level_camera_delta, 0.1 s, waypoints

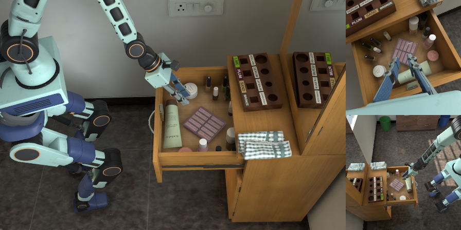R -19 1021 765, 51 86 -8, -13 -2 -99, 26. Base. Camera 1817, -5 83 56, 100 6 0

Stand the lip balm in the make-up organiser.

R511497500500513500500 B501500500
